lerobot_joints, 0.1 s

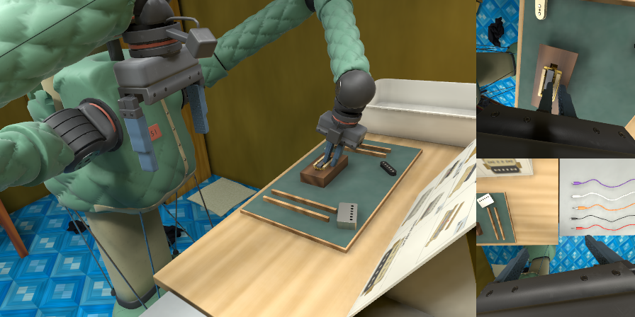R joints 130 70 -97 118 -63 110 -128, 560 -400 329, 0 0 -100, 0 -100 0, 110. L joints 121 31 -124 112 126 -77 141, 639 89 59, -30 7 -95, 93 -20 -31, 12. Torso joints 468. Camera 866 -745 515, -47 76 -45, 88 46 -13
{"right_j1.pos": 130.4, "right_j2.pos": 70.4, "right_j3.pos": -97.3, "right_j4.pos": 118.1, "right_j5.pos": -63.1, "right_j6.pos": 110.2, "right_j7.pos": -128.3, "right_grip.pos": 100, "left_j1.pos": 121.5, "left_j2.pos": 31.0, "left_j3.pos": -124.0, "left_j4.pos": 111.7, "left_j5.pos": 125.5, "left_j6.pos": -77.0, "left_j7.pos": 141.3, "left_grip.pos": 11, "t1.pos": 467.8}

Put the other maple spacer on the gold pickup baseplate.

{"right_j1.pos": 130.4, "right_j2.pos": 70.4, "right_j3.pos": -97.4, "right_j4.pos": 118.1, "right_j5.pos": -63.1, "right_j6.pos": 110.1, "right_j7.pos": -128.3, "right_grip.pos": 100, "left_j1.pos": 121.6, "left_j2.pos": 31.0, "left_j3.pos": -123.9, "left_j4.pos": 111.7, "left_j5.pos": 125.6, "left_j6.pos": -77.2, "left_j7.pos": 141.3, "left_grip.pos": 18, "t1.pos": 467.8}
